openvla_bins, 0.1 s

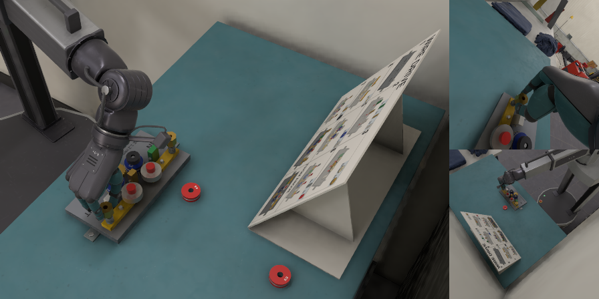R -215 106 970, 0 63 77, -59 62 -51, 3, tips 15 30 122, 15 64 122, 7 32 71, -8 28 65, -17 31 57. Base. Camera 890, 1 -63 -77

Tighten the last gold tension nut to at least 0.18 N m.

128 128 128 128 128 128 0 128 128 128 128 128 128 128 128 128 128 128 128 128 128 128 128 128 128
